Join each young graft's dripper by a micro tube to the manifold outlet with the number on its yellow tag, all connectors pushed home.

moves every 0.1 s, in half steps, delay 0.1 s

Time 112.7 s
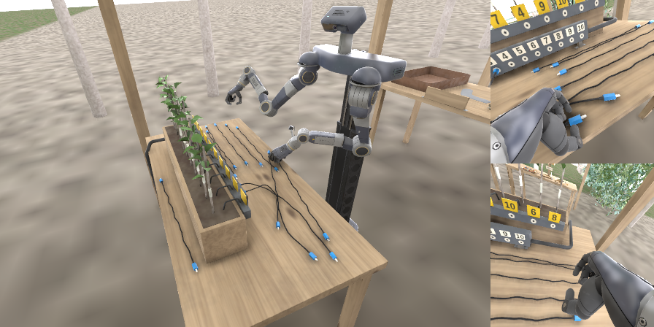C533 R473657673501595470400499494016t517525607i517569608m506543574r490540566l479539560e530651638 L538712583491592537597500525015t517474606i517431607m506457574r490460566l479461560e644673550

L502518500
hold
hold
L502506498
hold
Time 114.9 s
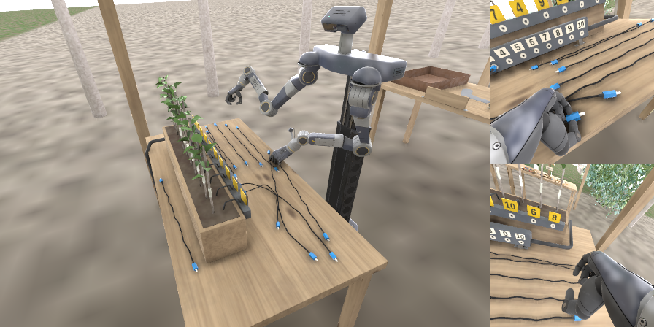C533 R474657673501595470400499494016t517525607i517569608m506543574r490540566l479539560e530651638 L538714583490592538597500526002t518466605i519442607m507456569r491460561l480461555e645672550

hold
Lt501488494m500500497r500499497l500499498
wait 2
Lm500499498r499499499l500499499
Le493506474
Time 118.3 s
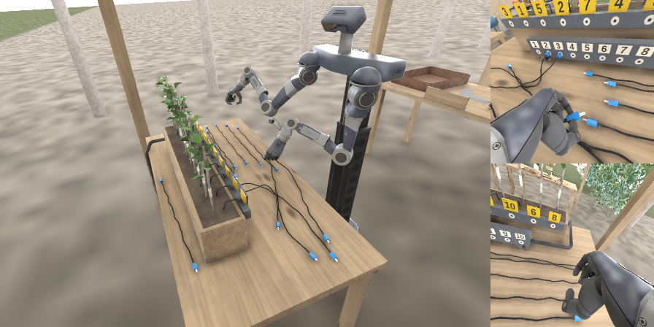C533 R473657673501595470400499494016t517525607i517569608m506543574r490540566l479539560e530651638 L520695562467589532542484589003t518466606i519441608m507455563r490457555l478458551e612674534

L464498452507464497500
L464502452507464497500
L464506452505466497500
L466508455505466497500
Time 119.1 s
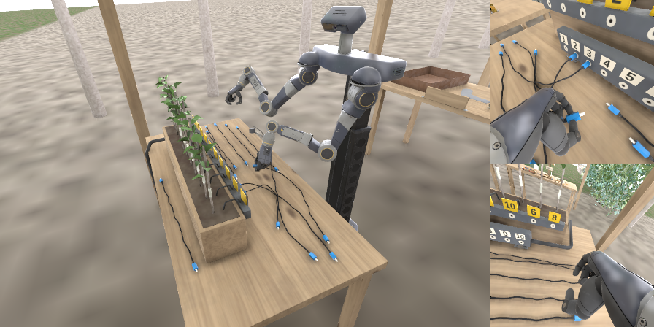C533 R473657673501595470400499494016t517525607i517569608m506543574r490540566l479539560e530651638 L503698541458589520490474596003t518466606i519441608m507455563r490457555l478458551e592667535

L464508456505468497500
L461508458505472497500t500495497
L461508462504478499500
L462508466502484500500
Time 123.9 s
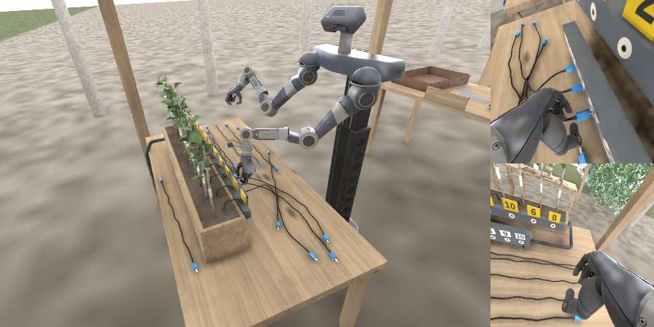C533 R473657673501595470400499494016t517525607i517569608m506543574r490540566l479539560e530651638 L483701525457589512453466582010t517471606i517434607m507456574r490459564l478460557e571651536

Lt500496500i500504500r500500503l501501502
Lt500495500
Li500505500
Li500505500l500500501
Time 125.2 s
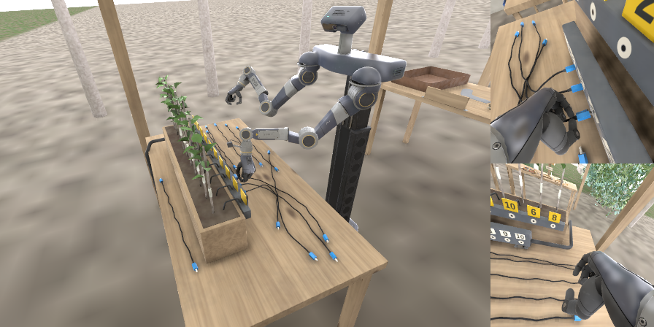C533 R474657673501595470400499494016t517525607i517569608m506543574r490540566l479539560e530651638 L483701525457589512453466582000t518464605i519446607m506457573r490460566l479461559e571651536

L493496495t501493497i501506497l501500497
L487494493t502494498m500500497r500500497l501499497
L483490493t502496498i501504498m500500497r500500497l500500498
L483488493t502496499i500503499m500500497l500500498
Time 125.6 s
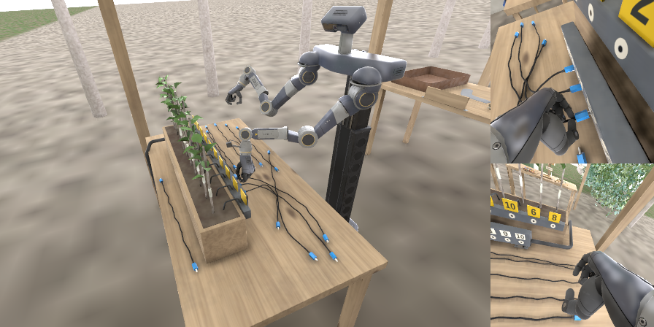C533 R474657673501595470400499494016t517525607i517569608m506543574r490540566l479539560e530651638 L482701525457590512453467582000t516463606i519445607m507457570r491460562l479460555e569648536

L479488492t502497499m500500497r499500497l500500498
L473488491t501498499i500503499r499499498l500499499
L472488488t501499500m500499499r499499499
L474490489t501500500i500503499m500500501r500499501l500500501
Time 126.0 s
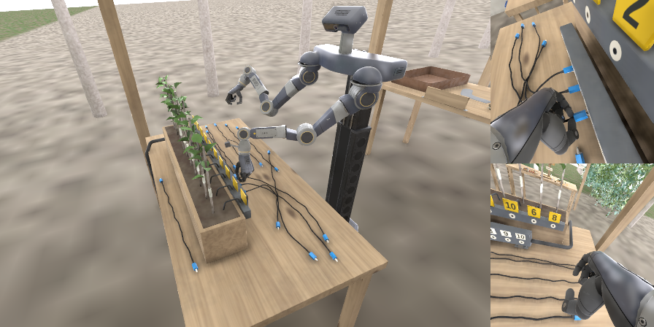C533 R474657673501595470400499494016t517525607i517569608m506543574r490540566l479539560e530651638 L481700524458590512452467581000t516462605i518443608m507457566r490459559l479460553e566645536

Lm500500502r500500502l500500502
Lt502499500i501505499
Lt502498499i501506498m500499500r500499500l501500500
Li501507498m500499498r500499498l501499498
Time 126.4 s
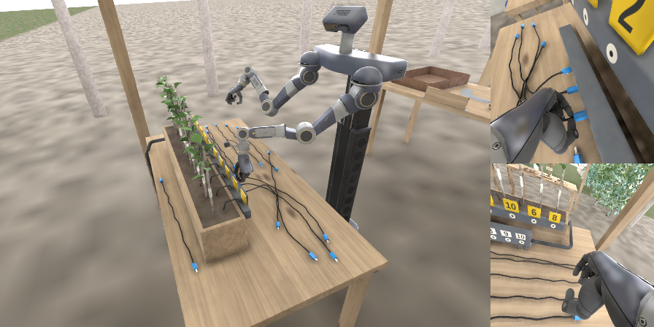C533 R474657673501595470400499494016t517525607i517569608m506543574r490540566l479539560e530651638 L481700524458590512452467581000t516461605i518443608m507456568r490459560l479460555e566645536

Lm500500497
Lm500500497r500499497l500499498
R500502492 L479492492i501505498
R510512467500496500500 L491494496t500499500i500502500m500500501r500500501l500501500
R522522439498494500500 L504494499499502504500t500501500i500499500m500500502l500501501
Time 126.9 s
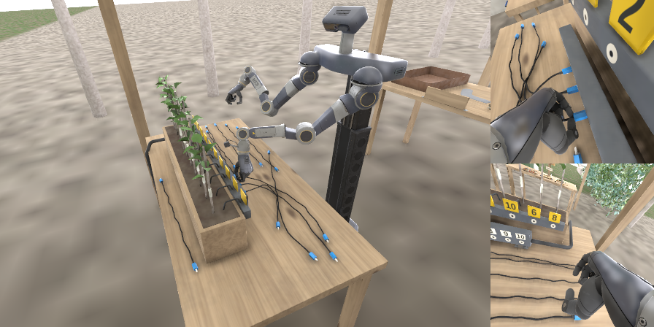C533 R475657672501595470400499494016t517525607i517569608m506543574r490540566l479539560e531653636 L481700524458590512452467581000t516461605i518443608m507456564r490458558l478459552e567646536

R531528423498492500500 L515482499t500503500i500498499
R539530416498490500500 L525468499500504500500t500505500i500497499
R545528415496490499500 L542456502498510500500t500507501i499494500m500500502r500500501l501500501
R545528415496490499500 L556450507496514501500t500511502i499491500m500500504r500500502l501501502e538540485
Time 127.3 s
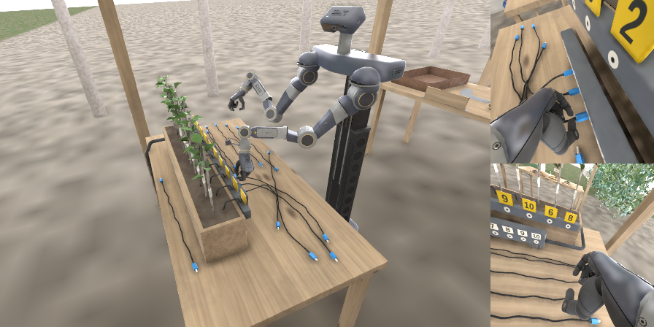C533 R482665652504595469401499487016t517525607i517569608m506543574r490540566l479539560e542662626 L485694524457589513456467583002t516465605i518439608m507456567r490458560l478460554e572652535

R541530414496490499500 L561448500494518501500m500500506r500500503l501502503
R537532413496490497500 L562448487494522501500t501506501
R537532413498490498500 L561446471494524499500m500500504r500500502l500501502
R537530413498490500500 L557444458492524498500r500500502l500500502
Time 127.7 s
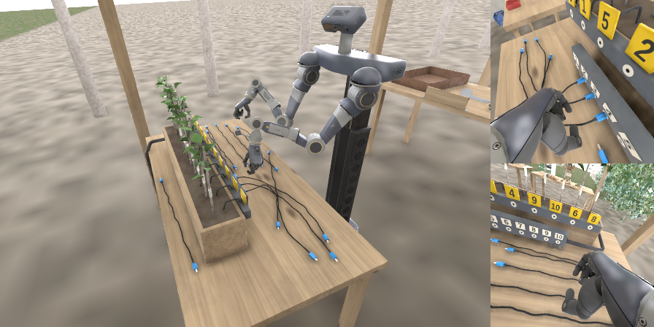C533 R491672634507594468402500479016t517525607i517569608m506543574r490540566l479539560e559670620 L498683522459590515470471591015t517474607i517432607m507456573r490458563l479462557e582661530

R539530414496490499500 L555442448492524500500t500501500
R539532414496490499500 L557442440494526501500r500500502
R539532416496492499500 L558448434494526501500r500501501l500500501
R539530416496492499500 L558458432494524501500
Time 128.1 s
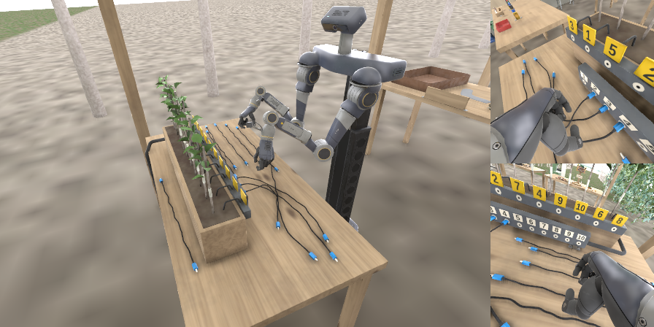C533 R498678617510594467404500473016t517525607i517569608m506543574r490540566l479539560e579675624 L509672511461590518486475596015t517475607i517432607m507456574r490458565l479462558e590665524

R539530414496490499500 L560470430492524498500r500501501l500499501
R539532414498490500500 L563478427492524498500
R539532416498490500500 L565484425494524501500
R536532419496492501500 L565488425494524501500
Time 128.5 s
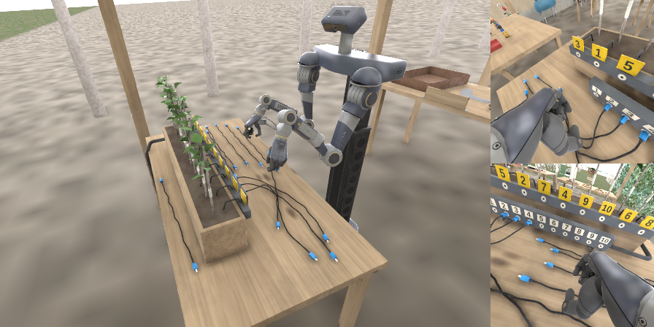C533 R506685598513593466406501466016t517525607i517569608m506543574r490540566l479539560e591676635 L522665495464591520504480598015t517475607i517432607m507456574r490460566l479461559e599668520

R532536429496492499500 L566490423492526500500
R528538442498494500500 L566492423492526500500e540508481
R520540459498496500500 L565492425492524500500
R514540472498496500500 L567490425492524500500
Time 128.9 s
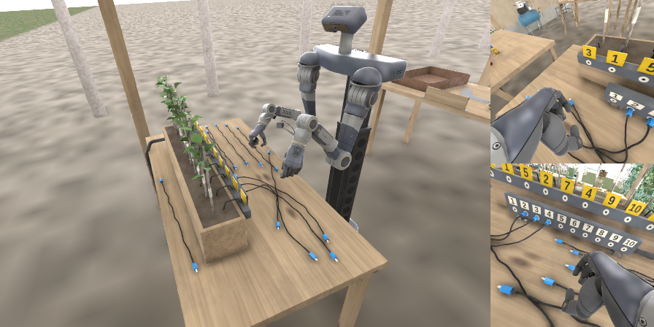C533 R513695582516592465408501461016t517525607i517569608m506543574r490540566l479539560e595675641 L538663476468592522525486596015t517475607i517432607m507456574r490460566l479461559e607670516

R507532487 L567488425492524500500
R504522499 L565490425494526501500
R502510502 L565490425494526501500
L567490425492524500500
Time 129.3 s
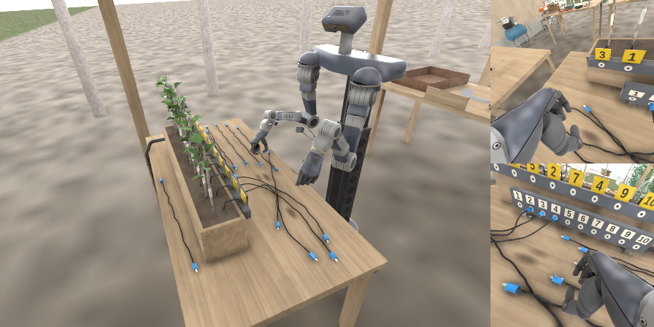C533 R514700580516592464409501460016t517525607i517569608m506543574r490540566l479539560e596674643 L551662461471593523541490591015t517475607i517432607m507456574r490460566l479461559e611670511

L567490425492524500500
L565490425492524500500
L565490425492524500500
L565490427492524500500
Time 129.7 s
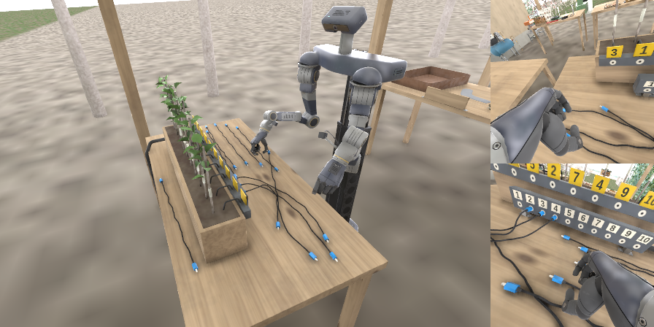C533 R514700580516592464409500460016t517525607i517569608m506543574r490540566l479539560e596674643 L567659442475594522559496581015t517475607i517432607m507456574r490460566l479461559e614666501

L565490429492524498500
L559490436494522499500
R502500502 L544492452496516501500
L528494471496510501500
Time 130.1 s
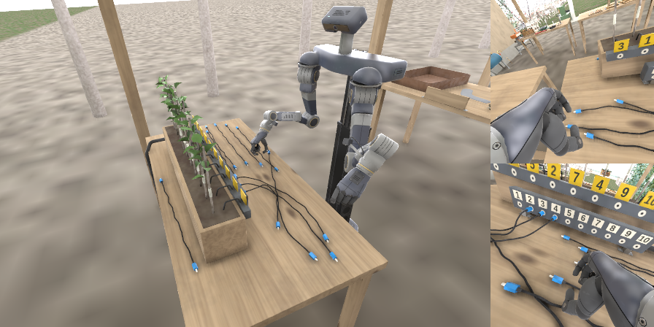C533 R514700580516592464409500460016t517525607i517569608m506543574r490540566l479539560e596674643 L580658428479595522571499570015t517475607i517432607m507456574r490460566l479461559e617659490

L514496489
L504498499498502500500
hold
hold
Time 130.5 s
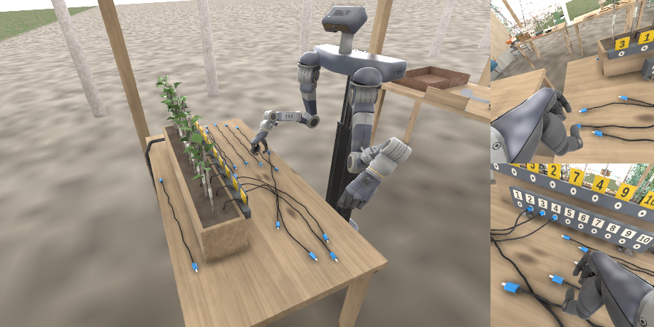C533 R514700580516592464409500460016t517525607i517569608m506543574r490540566l479539560e596674643 L581658426479595521573500569015t517475607i517432607m507456574r490460566l479461559e618658489

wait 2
L501496506
L498496508
R499500504
hold
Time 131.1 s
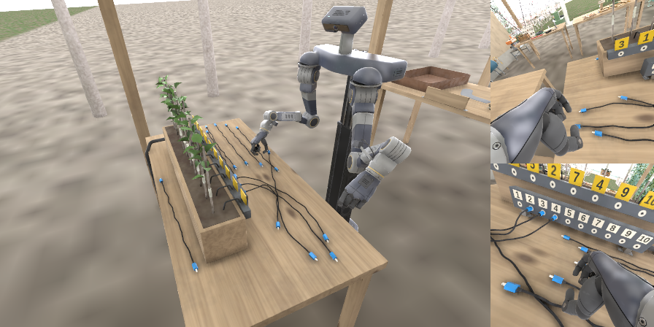C533 R514700580516592464409500460016t517525607i517569608m506543574r490540566l479539560e596674643 L581657426479595521573500569015t517475607i517432607m507456574r490460566l479461559e618658489

hold
hold
Re496500509
hold
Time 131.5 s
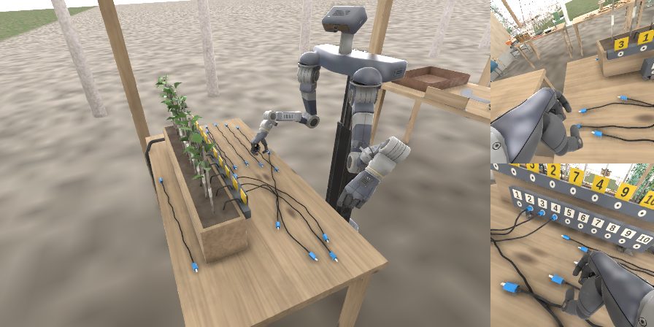C533 R514700580516592465409500460016t517525607i517569608m506543574r490540566l479539560e596674644 L581658426479595521573500569015t517475607i517432607m507456574r490460566l479461559e618658489

Re493498517
Re490498522
Re490498522
Re489496524
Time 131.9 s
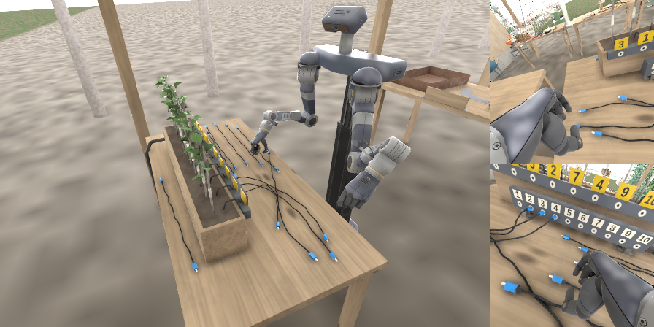C533 R514700580516592465409500460016t517525607i517569608m506543574r490540566l479539560e594674648 L581658426479595521573500569015t517475607i517432607m507456574r490460566l479461559e618658489

Re486494528
Re484494531
Re479494535
Re476490540
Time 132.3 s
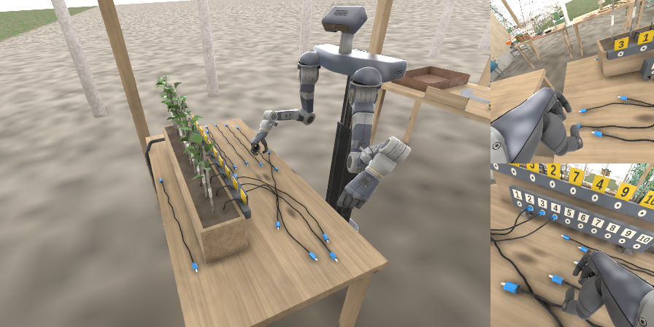C533 R513700580516592465409500460016t517525607i517569608m506543574r490540566l479539560e590672655 L581658426479595521573500569015t517475607i517432607m507456574r490460566l479461559e618658489

Re471486545
Re466482548
Re459478551
Re463478546
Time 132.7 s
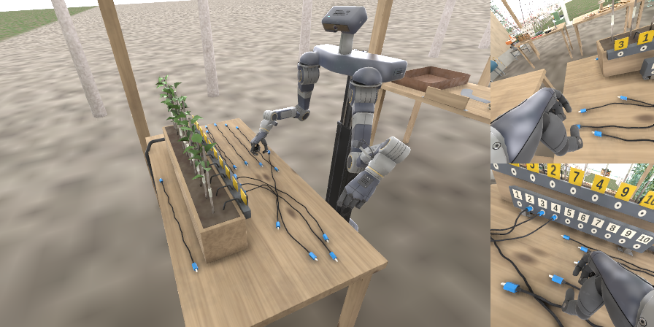C533 R513700580516592465409500459016t517525607i517569608m506543574r490540566l479539560e582668666 L581658426479595521573500569015t517475607i517432607m507456574r490460566l479461559e618658489

hold
hold
R502498500
hold
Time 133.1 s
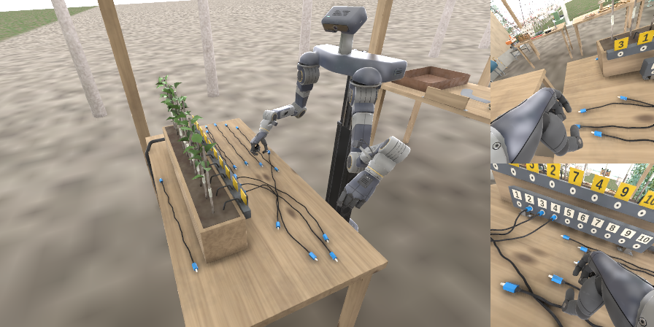C533 R513700580516592464408500460016t517525607i517569608m506543574r490540566l479539560e580667668 L581657426479595521573500569015t517475607i517432607m507456574r490460566l479461559e618658489

hold
R501526476500500502500
R501550451e500520457
R502552456e499516461
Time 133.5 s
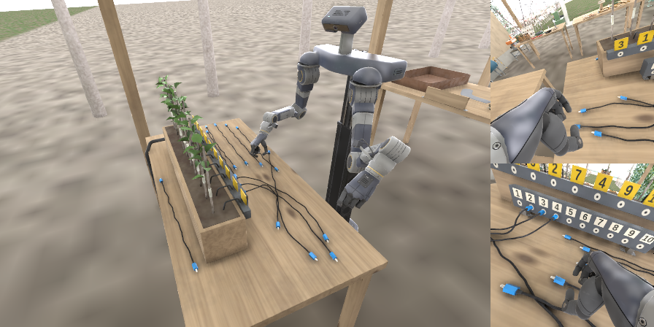C533 R513705575516592464409500460016t517525607i517569608m506543574r490540566l479539560e580669664 L581657426479595521573500569015t517475607i517432607m507456574r490460566l479461559e618658489

R501544474e503510476
R502536490e502504490
R502528500e500502498
R499514506
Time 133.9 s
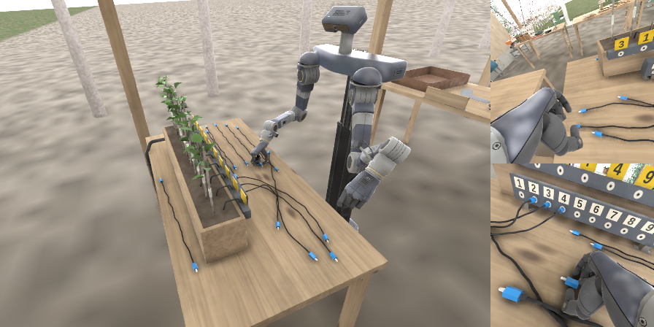C533 R513713571515592464409499460016t517525606i517568608m506543574r490540566l479539560e580670661 L581658426479595521573500569015t517475607i517432607m507456574r490460566l479461559e618658489

R501508506
hold
hold
R499504504t499504500i500496500
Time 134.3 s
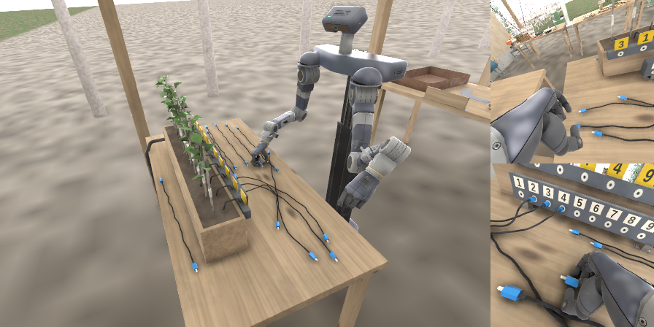C533 R513713571515592464409499460015t518525606i517568608m506543574r490540566l479539560e580671661 L581658426479595521573500569015t517475607i517432607m507456574r490460566l479461559e618658489

R499502504i500495500
Rt500505500
Ri501495500
Ri501495500
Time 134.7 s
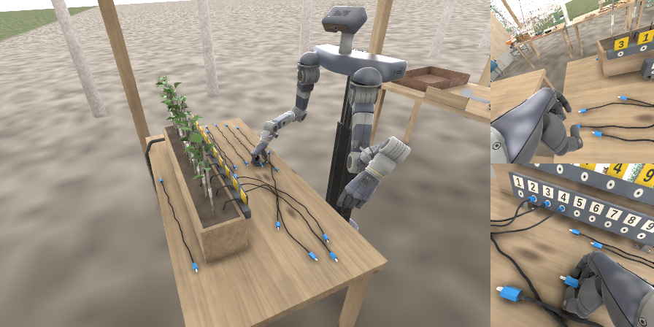C533 R513713571515592464409499460008t518530606i518563608m506543574r490540566l479539560e580671660 L581658426479595521573500569015t517475607i517432607m507456574r490460566l479461559e618658489

hold
Rt499502500i500495500
R502500502500502500500t499500500i499500500
R502492502t500504499i501496498m500500499r500500499l500500499
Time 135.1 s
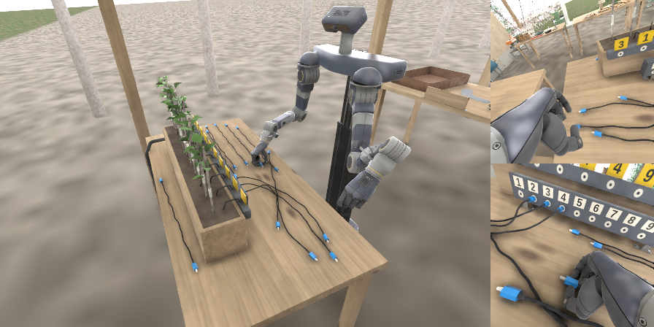C533 R513713571515592464408500460006t518530606i518560608m506543574r490540566l479539560e580671660 L581657426479595521573500569015t517475607i517432607m507456574r490460566l479461559e618658489

R501484504500506498500t501509496i502492495m500500497r500500497l500500497
R501470504498514498500l501500497
R504460503499520496500t500505498i500495498m500500497r500500497
R502456502499526494500t500505498i500496499m500500497r500500497l501501497
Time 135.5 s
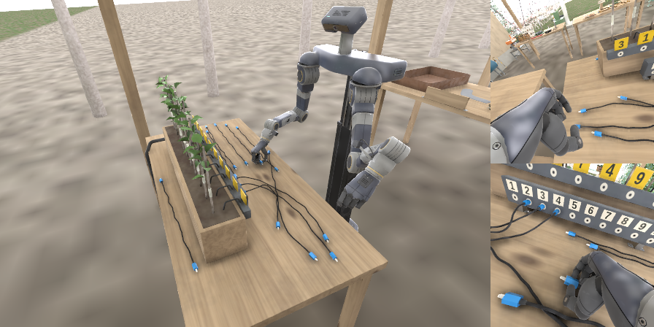C533 R513707571513592462404502471003t518533606i519558606m506543571r491540562l480539557e583672658 L581657426479595521573500569015t517475607i517432607m507456574r490460566l479461559e618658489

R497456506497532493500m500500497
R489460512497534493500i501495499m500500497r500500497
R480466521497534493500m500500497r500500497l500500498
R468476528497534493500
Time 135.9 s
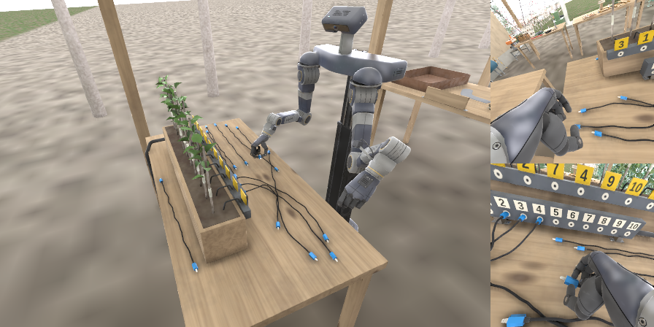C533 R509698574507590457400506497003t518533606i519559608m506543567r491540559l479540554e586674651 L581658426479595521573500569015t517475607i517432607m507456574r490460566l479461559e618658489

R459482535500534492500m500500497r499501498l500500498
R454488538500534492500
R452490540499536494500
R449490541497536493500m500501498r500501499l500501499
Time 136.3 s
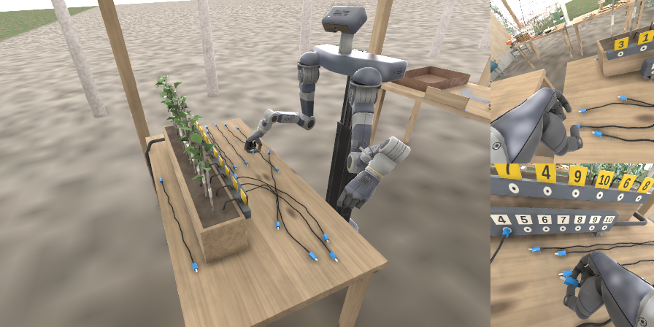C533 R499696582501589455404513524003t518533606i519559608m506543564r490541558l479540552e590676634 L581658426479595521573500569015t517475607i517432607m507456574r490460566l479461559e618658489

R449492541497534493500t501505497i501494497e503488380
R449494541499534494500r500501499e490480384
R450494539499534494500m500501499r500501499l500501499e474478403
R447496541499536494500t500504497
